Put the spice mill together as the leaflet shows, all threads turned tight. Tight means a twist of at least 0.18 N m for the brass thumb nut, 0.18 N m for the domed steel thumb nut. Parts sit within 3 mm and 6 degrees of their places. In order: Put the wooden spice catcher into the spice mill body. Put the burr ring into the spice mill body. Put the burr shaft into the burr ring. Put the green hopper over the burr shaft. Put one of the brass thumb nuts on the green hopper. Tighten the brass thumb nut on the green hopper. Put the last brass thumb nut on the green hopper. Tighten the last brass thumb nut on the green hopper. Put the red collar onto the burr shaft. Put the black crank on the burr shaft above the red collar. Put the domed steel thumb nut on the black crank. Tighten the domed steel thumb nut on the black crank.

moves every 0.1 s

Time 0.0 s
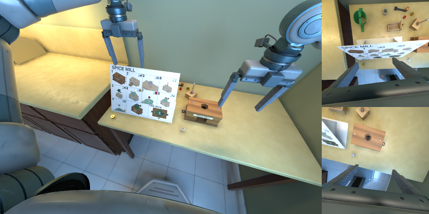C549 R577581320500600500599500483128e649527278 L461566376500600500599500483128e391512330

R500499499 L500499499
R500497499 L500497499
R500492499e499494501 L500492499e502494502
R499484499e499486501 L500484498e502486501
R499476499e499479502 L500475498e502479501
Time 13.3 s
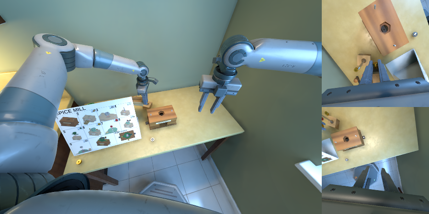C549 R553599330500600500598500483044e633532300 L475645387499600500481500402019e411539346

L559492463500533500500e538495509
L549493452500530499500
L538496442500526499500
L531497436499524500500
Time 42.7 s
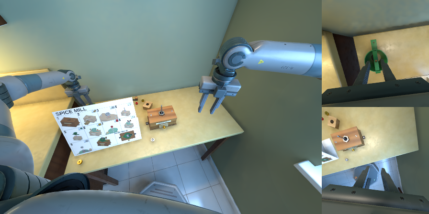C549 R554600331500600500598500483044e633533300 L359657391500600500597500524039e359559311

L502498499
hold
hold
L502498499
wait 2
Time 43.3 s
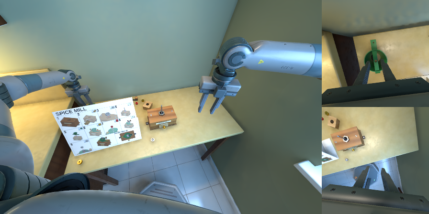C549 R554600331500600500598500483044e633533300 L359657391500600500597500524039e359559311

hold
L501506498
L501514498
L501521498
L501520498
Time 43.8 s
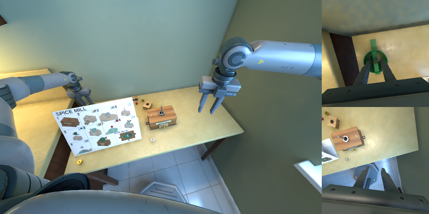C549 R554600331500600501598500483044e633533300 L360661391500600500597500524039e360561312

L501513498
L501506498
hold
hold
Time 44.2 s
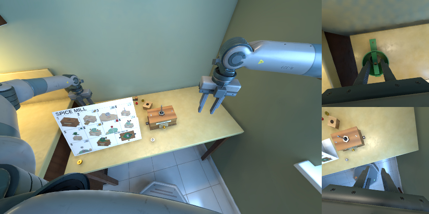C549 R554600331500600500598500483044e633533300 L360665391500600500597500524039e360562312

hold
hold
L501498499500500500461
hold
hold
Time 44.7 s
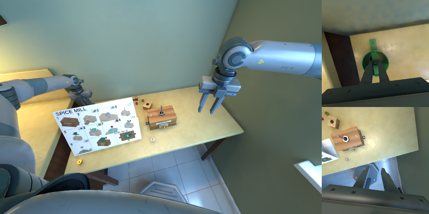C549 R554600331500600500598500483044e633533300 L360665391500600500597500524018e360562312

hold
L504491500500499500500
L511479501500497500500
L525469504500492500500e502485504
L544466508501486500500e506481509
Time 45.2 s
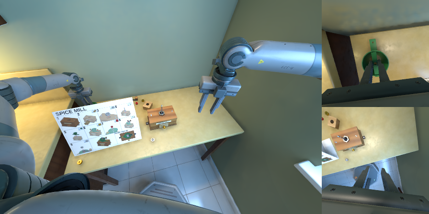C549 R554600330500600500598500483044e634533300 L363661391500600500596500528018e360560312

L558469510500481500500
L566471512500479500500
L568474513500479500500
L567474513500479499500
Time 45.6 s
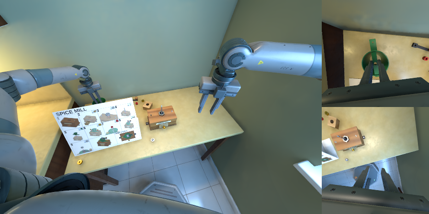C549 R554601331500600500598500483044e633533300 L383652395499600500587501549018e364555317

L567474513500479499500
L567474512500478499500
Re499502501 L568474512500478500500e532488528
L568474512500478500500e535486528
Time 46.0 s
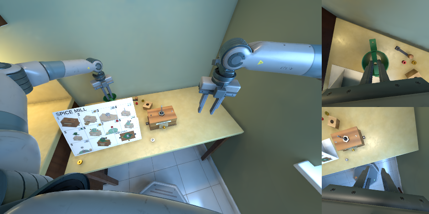C549 R554601330500600500598500483044e633533300 L405644400500600500572500569018e372552325

L568474510500479500500
L567473505501479500500
L566473496501479500500
L565474486500479500500
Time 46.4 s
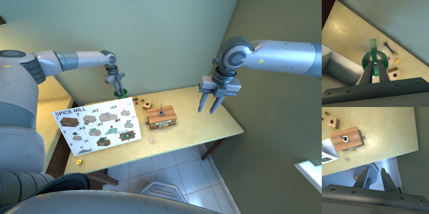C549 R553600330500600500598500483044e633533299 L428635403500600500552500585018e383546333

L564474478500480499500
L563475472500481499500e522484512
L562475470500481499500e524482512
L562475469500481500500e528480513
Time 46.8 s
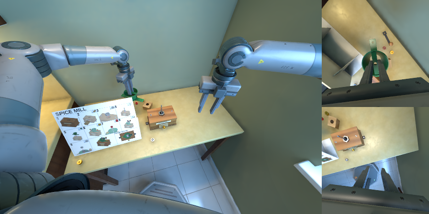C549 R553600330500600500598500483044e633533300 L449628395500600500531500595018e389540336

L562476469500481500500
L561476469500481500500
L561476469500481499500
L562477469500481499500
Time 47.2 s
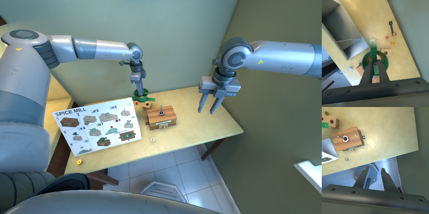C549 R553601330500600500598500483044e633533300 L470620385500600501509500600018e399534340

L562480468500481500500e543483513
L563486468499481500500e547485513
L560494470500482500500
L553507473500484499500
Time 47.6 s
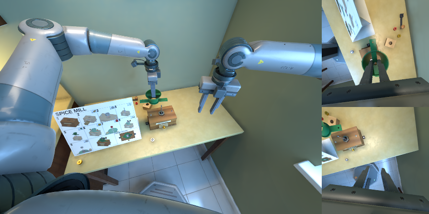C549 R553601330500600500598500483044e633533300 L491615375500600500487500599018e414529345

L539518480500488499500
L522527488
L508530494500496500500
L501529498
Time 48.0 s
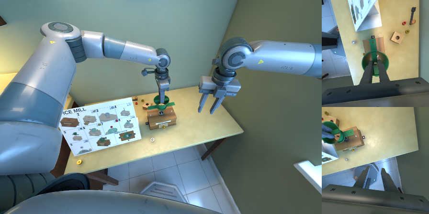C549 R553601330500600500598500483044e632533300 L501624370500600500476500597018e422533347

L499523498
hold
L500504498
hold
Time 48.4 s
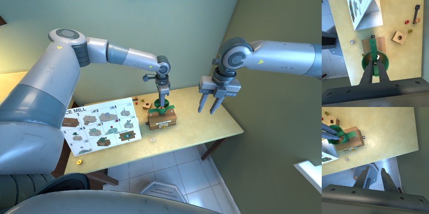C549 R553601330500600500598500483044e633533300 L502630369500600500475500597018e423536348

hold
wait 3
L498498499
hold
hold
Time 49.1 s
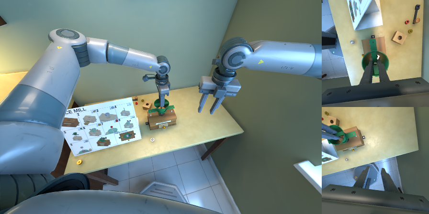C549 R553601330500600500598500483044e633533300 L501630370500600500475500597018e423536348

hold
L499498499
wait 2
L499499499
L499501499
L499507499
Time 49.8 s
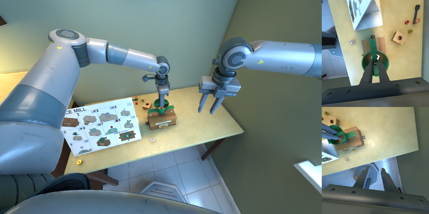C549 R553601330500600500598500483044e633533300 L501631370500600500475500597018e423537348

L500511499
L500513499
L500510499
hold
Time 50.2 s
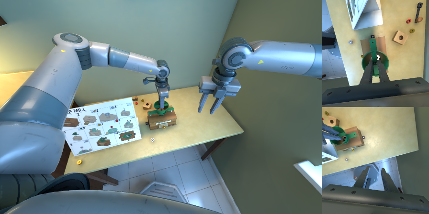C549 R553601330500600500598500483044e633533300 L501635370500600500475500597018e423539349

hold
hold
L499502498
L499506498e503504501
L499509498e503505501
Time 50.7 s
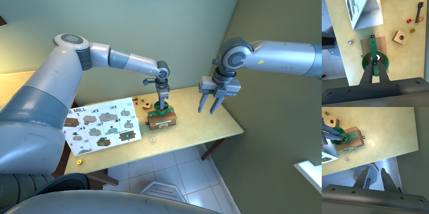C549 R553601330500600501598500483044e633533300 L501637370500600500475500597018e423540349

L500507499e503505501
L500504499e503504501
hold
hold
